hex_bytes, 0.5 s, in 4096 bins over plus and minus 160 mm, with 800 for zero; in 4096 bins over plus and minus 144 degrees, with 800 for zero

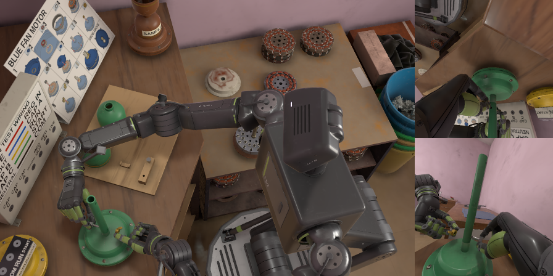R -297 1317 489, 39 67 -63, -22 -60 -77, 3, tips 16 33 124, 16 57 126, 6 45 62, -10 43 56, -22 41 51. L -210 1326 454, -94 11 33, -23 -91 -34, 0, tips 15 -39 125, 16 -54 126, 7 -43 68, -10 -42 60, -22 -40 55. Base. Camera 1433, 2 86 51, 100 -3 0

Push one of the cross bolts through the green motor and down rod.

8327F581D800800800FFF800800800800800800800800800800800800800800800800800800800800800FFF800800800800800800800800800800800800800800800800800800
